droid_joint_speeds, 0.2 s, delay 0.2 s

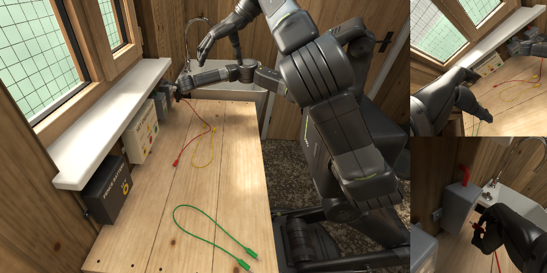R joints 106 44 -103 69 44 -88 116, 678 -470 71, 29 -20 -93, 10 -97 24, 2, tips 19 34 107, 18 57 108, 6 45 63, -10 43 56, -22 42 51. L joints 153 1 -86 70 104 -99 70, 430 -81 421, 0 0 -100, -100 0 0, 96, tips 15 12 123, 21 -106 124, 4 -106 125, -13 -107 122, -28 -104 102. Torso joints 172. Base. Camera 408 574 641, 9 -78 -62, -99 -11 -1

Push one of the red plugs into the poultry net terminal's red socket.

[-0.02, -0.11, 0.02, -0.27, 0.13, -0.02, -0.23, 1.00, 0.000, 0.000, 0.000, 0.000, 0.000, 0.000, 0.000, 0.000, 0.000, 0.000, 0.000, 0.000, 0.000, 0.000, 0.000, 0.00, 0.00, 0.00, 0.00, 0.00, 0.00, 0.00, 0.00, 0.000, 0.000, 0.000, 0.000, 0.000, 0.000, 0.000, 0.000, 0.000, 0.000, 0.000, 0.000, 0.000, 0.000, 0.000, 0.000, 0.000, 0.000, 0.00]
